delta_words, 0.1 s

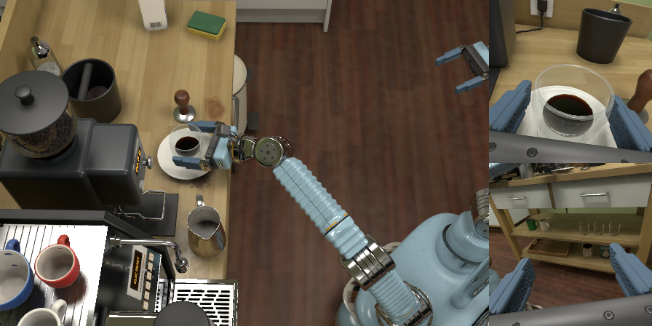R 554 1269 1048, -92 19 -35, -37 -5 93, 94. L -158 1164 758, -92 26 28, 29 1 96, 94. Camera 2121, -1 86 52, 100 2 0

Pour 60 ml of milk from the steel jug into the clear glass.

R right 0 tipaway 0 L right 35 up 10 near 11 tipaway 0
